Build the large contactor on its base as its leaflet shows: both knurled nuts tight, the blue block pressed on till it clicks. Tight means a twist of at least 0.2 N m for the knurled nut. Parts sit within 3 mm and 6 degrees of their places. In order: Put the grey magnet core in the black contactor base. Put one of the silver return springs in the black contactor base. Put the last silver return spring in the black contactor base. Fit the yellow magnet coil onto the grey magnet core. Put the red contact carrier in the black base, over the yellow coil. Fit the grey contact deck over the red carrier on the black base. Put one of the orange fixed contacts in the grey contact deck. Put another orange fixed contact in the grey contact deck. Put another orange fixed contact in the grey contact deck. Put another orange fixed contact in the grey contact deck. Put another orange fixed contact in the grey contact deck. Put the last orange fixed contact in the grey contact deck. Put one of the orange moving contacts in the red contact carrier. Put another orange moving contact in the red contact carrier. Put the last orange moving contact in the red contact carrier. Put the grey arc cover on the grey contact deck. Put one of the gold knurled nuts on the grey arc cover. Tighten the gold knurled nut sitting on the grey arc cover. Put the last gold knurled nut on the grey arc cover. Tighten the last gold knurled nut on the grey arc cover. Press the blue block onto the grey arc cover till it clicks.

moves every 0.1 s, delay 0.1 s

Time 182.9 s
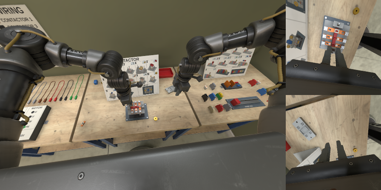C555 R554624343500600500513500401020e604523329 L482629324515599502513500401014e414538321 E493555

hold
hold
hold
L500500500
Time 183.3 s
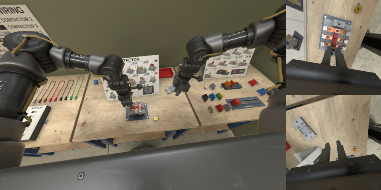C555 R554624343500600500513500401020e605524329 L482632324515599502513500401014e415542321 E493555

hold
L500502500
L502503500
L502506499
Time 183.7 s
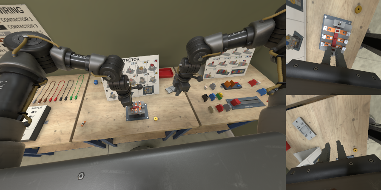C555 R554624343500600500513500401020e605524329 L482632324515599502513500401014e415542321 E493555

L502508499
L501511499
L500512500
L500508500
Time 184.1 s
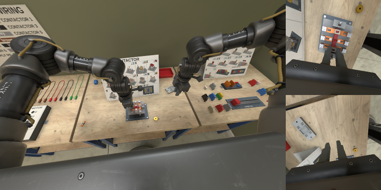C555 R554624343500600500513500401020e605524329 L483636324515599502513500401014e416544321 E493555

L500503500
hold
hold
L500500499500501500514
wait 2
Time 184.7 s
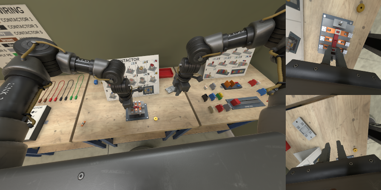C555 R554624343500600500513500401020e605524329 L483638324515599502512500401014e416546321 E493555

L500500500
hold
hold
L500493500
L499481500
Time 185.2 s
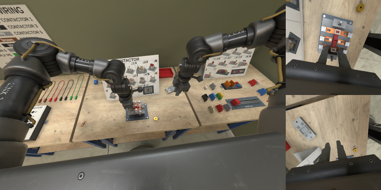C555 R554624343500600500513500401020e605524329 L483638324515599502512500401028e416546321 E493555

L494472499
L486470496500502501500
L472478492500504502500
L458492489499506502500
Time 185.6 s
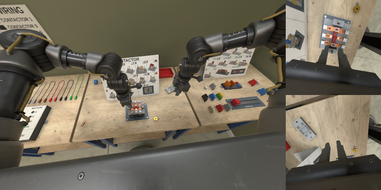C555 R554624343500600500513500401020e604524329 L480628323514599502511500401028e413539320 E493555

L449504488499507503500e458497486
L446512487500508503500e457502484
L447515487500508503500e457506482
L448516486500508503500e459508480
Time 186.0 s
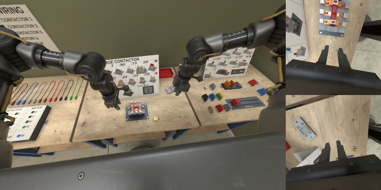C555 R554624343500600500513500401020e605524329 L461628319511599501502500400028e397537314 E493555

L449515487500508503500
L449515487500508503500
L448516486500507503500
L447516487500507503500
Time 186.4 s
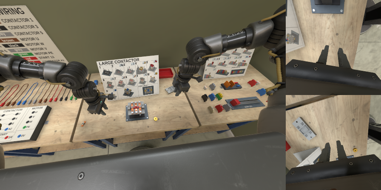C555 R554625343500600500513500401020e604524329 L440635313507600499490500401028e380541305 E493555

L447516487500508503500
L447516487500508503500
L448516487501508503500e467508462
L449517488501507503500e470507462
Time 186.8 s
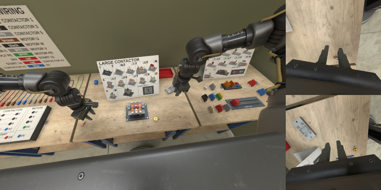C555 R554625343500600500513500401020e605524329 L415643307503600499478500402028e361547286 E493555

L457518489501506502500e476506467
L470517492500505502500e485509478
L482513496e492508488
Le496504495
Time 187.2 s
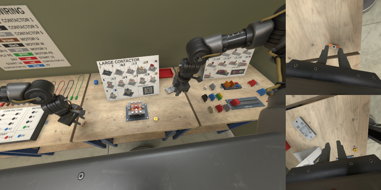C554 R554625343500600500513500401020e605524329 L401649303501600500470500404028e355549277 E493555

L499501500
hold
hold
hold
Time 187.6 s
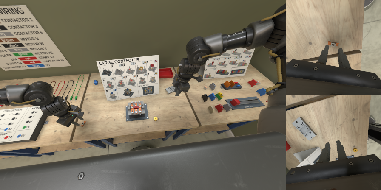C555 R554625343500600500513500401020e604524329 L398650302500600500470500405028e353550275 E493555

hold
L502509500501500500500
L504518500
L502520500
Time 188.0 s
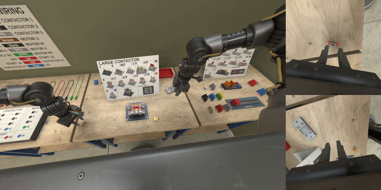C555 R554625343500600500513500401020e604524329 L399653302500600500470500405028e354553276 E493555

L501515500
L500509499
hold
L500500500
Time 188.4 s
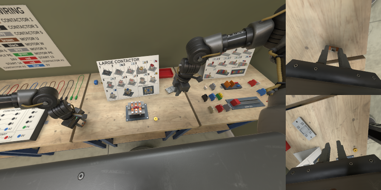C555 R554625343500600500513500401020e605524329 L399658302500600500470500405028e355555277 E493555

hold
hold
L500500500500500499482
hold
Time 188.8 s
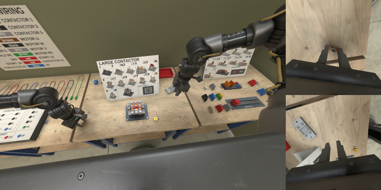C555 R554625343500600500513500401020e605524329 L399658302500600501470501405028e355555277 E493555

hold
hold
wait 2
L505494501500499500500
L513485503500498500500
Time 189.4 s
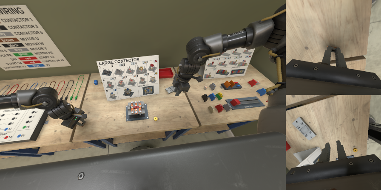C555 R554625343500600500513500401020e605524329 L399658302501600500470501405014e355555277 E493555

L526477507500496501500e514486524
L539474510500494501500e524484536
L549474512500494500500e534483543
L552476512499493500500
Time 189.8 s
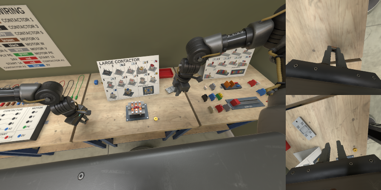C554 R554625343500600500513500401020e605524329 L412649305500600501476501403014e363549290 E493555

L553477513500493500500
L552478512500493500500
L552479512500493500500
L552479512500492500500
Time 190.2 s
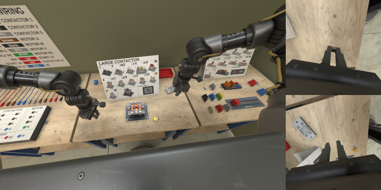C555 R554625343500600500513500401020e604524329 L430641310500600501484501401014e377545303 E493555

L553479513500492500500e551482528
L552479512500493500500e549482523
L553479513500493499500e551475518
L551480512500493499500e551474514
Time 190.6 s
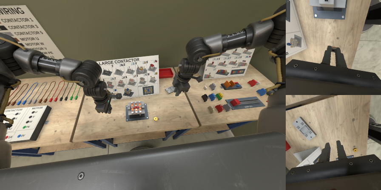C555 R554625343500600500513500401020e604524329 L452632316499600501495501400014e397538315 E493555

L552481513500493500500e552479512
L554485513500493500500e551489510
L551496512500493499500e548498507
L546507511500494499500
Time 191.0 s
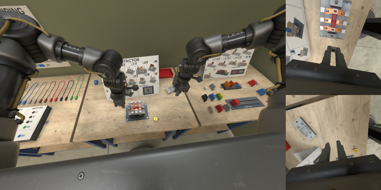C554 R554625343500600500513500401020e604524329 L474625321499600500505500400014e419530320 E493555

L534517508500495500500
L520523505
L507520502
L501510500
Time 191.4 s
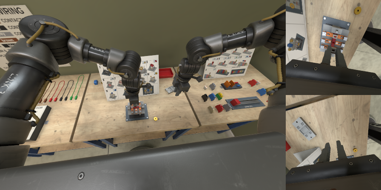C555 R554625343500600500513500401020e604524329 L488630325499600499513500401014e434534323 E493555

hold
hold
L500500500
hold
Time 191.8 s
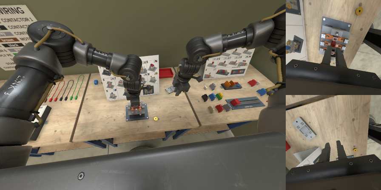C555 R554625343500600500513500401020e605524329 L489633325500600500512500401014e435537323 E493555

L500503500500499499500
L500506500
L500508500
L500509500
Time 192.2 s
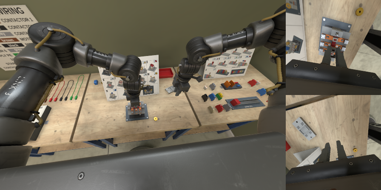C555 R554625343500600500513500401020e605524329 L489634325500600500513500401014e434538323 E493555

L500510500
L500509500
L500506500
hold
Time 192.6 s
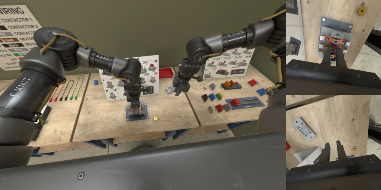C555 R554625343500600500513500401020e604524329 L489638325500600500513500401014e434541323 E493555

hold
R502500508500497500540 L500500500500500500516
R504502518500494500540 L499499500
R507510530500491500540 L496489500
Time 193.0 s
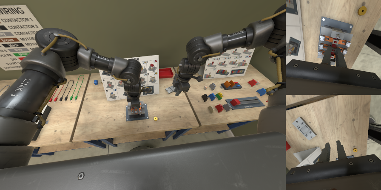C554 R554625344500600500514500401020e605524329 L489638325500600500513500401014e435541323 E493555

R509520539500489500535e495523508 L491478500
R510528544500487500500e493529510 L478471501
R511531545501486500500 L465471500
R511532545501486500500 L454476501
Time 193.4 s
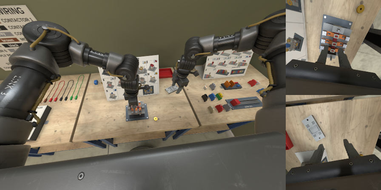C555 R558634361500600499531499405060e601534333 L482629325500600500513500401030e425533322 E493555

R509532542501488500500 L449483500
R507528532501491500500 L447489500
R505523522501493500500 L447492501
R503513511 L447494500
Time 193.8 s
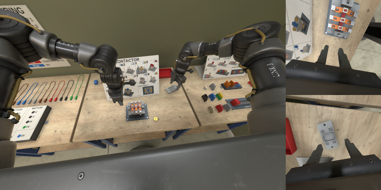C555 R562645375500600499545499410068e595541336 L465623325501600500513500401030e410529318 E493555

L448495500e456494479
L446497500e456494476
L447498500
L447501501
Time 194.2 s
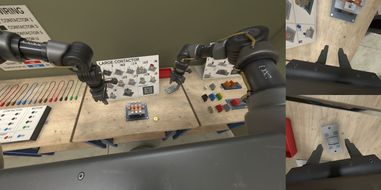C555 R562648378500600500548500412068e593544337 L440621325501600500513500401030e385526306 E493555

L451504501
L463508501
L476510500500500501500
L489508500
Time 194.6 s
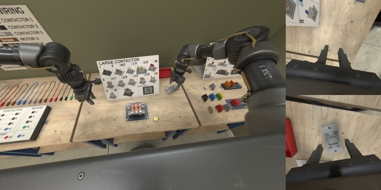C555 R562648378500600500547500412068e593544337 L424623325501600500513500401030e375528298 E493555

hold
hold
hold
hold
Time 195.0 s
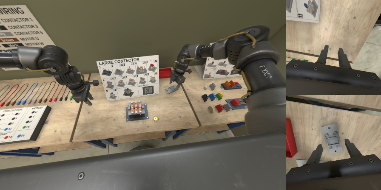C555 R562648378500600500547500412068e593544337 L420625325500600500513500401030e373530297 E493555

hold
R499512500
R498523501
R499526501 L500500500
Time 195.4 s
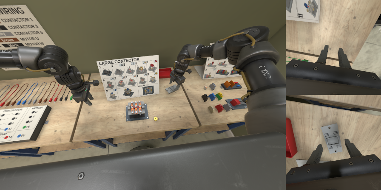C554 R562649378500600500547500412068e592545337 L421625325500600500513500401030e373530297 E493555

R499520501
R500511500
R500504499
hold
